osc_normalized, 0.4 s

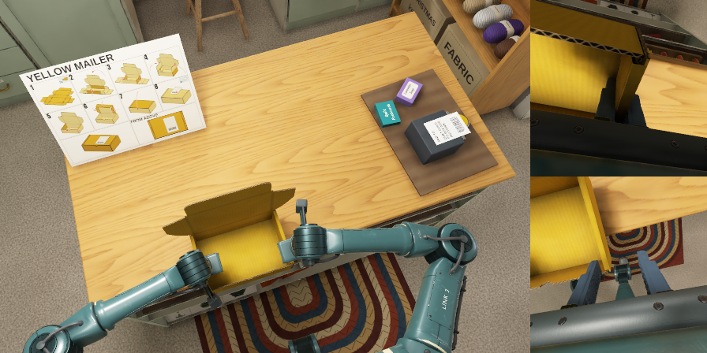R 390 -175 145, 16 -5 -99, -1 -100 5, 49. L 437 74 53, 18 1 -98, 2 100 2, 9. Base. Camera 204 -23 1139, 36 -12 -92, -32 -95 0

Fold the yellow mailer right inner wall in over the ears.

[0.000, 0.000, 0.000, 0.000, 0.000, 0.000, 0.10, 0.000, 0.000, 0.000, 0.000, 0.000, 0.000, 1.00, 0.010, -0.110, 0.017]
